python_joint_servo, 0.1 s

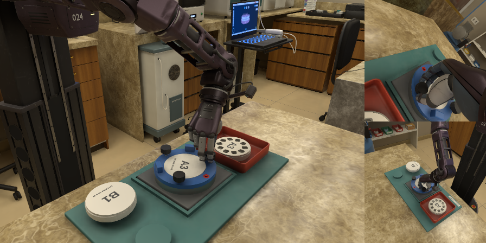R joints 89 9 -133 66 87 -81 150, 542 -144 64, -1 1 -100, 1 -100 -1, 17, tips 11 23 104, 20 53 105, 5 52 104, -9 35 48, -18 34 44. Torso joints 779. Base. Camera 699 -678 427, -34 82 -45, 92 39 0
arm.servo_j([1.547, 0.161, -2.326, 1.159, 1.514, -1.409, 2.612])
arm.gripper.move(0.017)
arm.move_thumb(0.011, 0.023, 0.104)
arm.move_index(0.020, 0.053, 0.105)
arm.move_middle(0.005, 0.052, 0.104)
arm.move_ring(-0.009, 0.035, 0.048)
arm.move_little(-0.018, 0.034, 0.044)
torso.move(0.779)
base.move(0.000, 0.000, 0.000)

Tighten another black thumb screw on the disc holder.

arm.servo_j([1.541, 0.037, -2.495, 0.907, 1.876, -1.419, 2.672])
arm.gripper.move(0.001)
arm.move_thumb(0.018, 0.055, 0.090)
arm.move_index(0.017, 0.037, 0.099)
arm.move_middle(0.005, 0.042, 0.099)
arm.move_ring(-0.009, 0.036, 0.047)
arm.move_little(-0.018, 0.035, 0.043)
torso.move(0.780)
